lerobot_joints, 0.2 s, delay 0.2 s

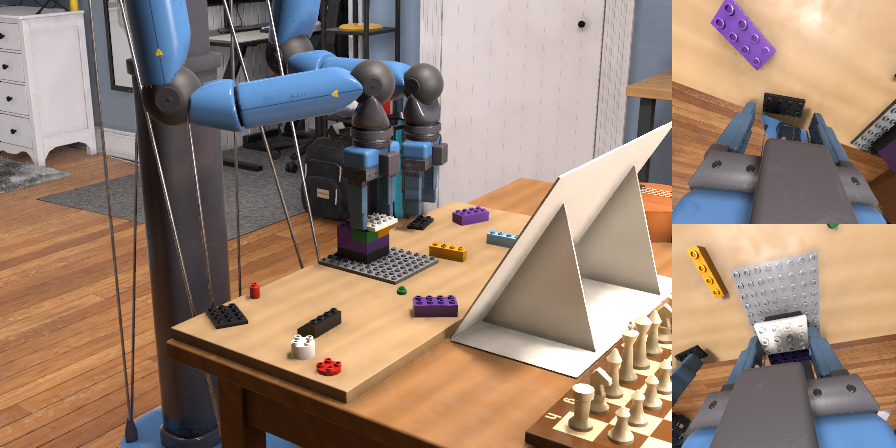R joints -39 -2 101 1 -99 40, 335 1 100, 0 0 -100, 0 -100 0, 63. L joints 1 -21 111 0 -91 13, 292 218 65, 0 0 -100, 24 -97 0, 76. Torso joints 757. Base. Camera 1198 -1174 561, -59 74 -31, 78 62 -1
{"right_j1.pos": -39.2, "right_j2.pos": -2.2, "right_j3.pos": 100.9, "right_j4.pos": 0.6, "right_j5.pos": -99.2, "right_j6.pos": 39.5, "right_grip.pos": 67, "left_j1.pos": 0.6, "left_j2.pos": -21.2, "left_j3.pos": 111.4, "left_j4.pos": 0.0, "left_j5.pos": -90.7, "left_j6.pos": 13.2, "left_grip.pos": 80, "t1.pos": 756.6, "forward.pos": 0.0, "left.pos": 0.0, "turn_left.pos": 0.0}

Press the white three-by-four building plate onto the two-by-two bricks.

{"right_j1.pos": -38.8, "right_j2.pos": -2.6, "right_j3.pos": 101.0, "right_j4.pos": 0.5, "right_j5.pos": -98.9, "right_j6.pos": 39.2, "right_grip.pos": 56, "left_j1.pos": 0.5, "left_j2.pos": -21.1, "left_j3.pos": 111.4, "left_j4.pos": 0.0, "left_j5.pos": -90.8, "left_j6.pos": 13.3, "left_grip.pos": 80, "t1.pos": 756.3, "forward.pos": 0.0, "left.pos": 0.0, "turn_left.pos": 0.0}
